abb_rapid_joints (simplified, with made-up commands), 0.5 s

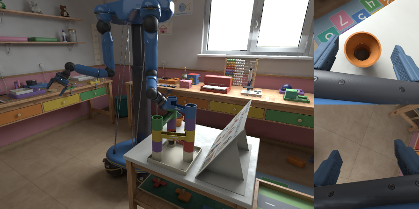R joints 30 -9 117 0 -71 115, 453 -430 204, 53 -31 -79, 42 -72 56, 94. L joints 28 -10 95 -49 -96 -80, 220 479 105, -50 58 -64, 78 63 -4, 94. Torso joints 735. Base. Camera 1299 874 543, -85 -42 -32, -45 89 0
T_ROB_R: MoveAbsJ [29.9,-8.9,117.4,-0.1,-70.7,114.6], v10, fine, tool0;
T_ROB_R: g_MoveTo 94.0;
T_ROB_L: MoveAbsJ [27.9,-10.1,94.6,-49.0,-96.3,-80.1], v10, fine, tool0;
T_ROB_L: g_MoveTo 94.0;
Set_torso [735.1];
Set_base [0.0,0.0,0.0];

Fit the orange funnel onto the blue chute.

T_ROB_R: MoveAbsJ [29.8,-8.9,117.4,-0.1,-70.7,114.6], v10, fine, tool0;
T_ROB_L: MoveAbsJ [31.2,-11.1,89.8,-48.6,-88.0,-76.6], v80, fine, tool0;
Set_base [0.1,0.0,0.0];
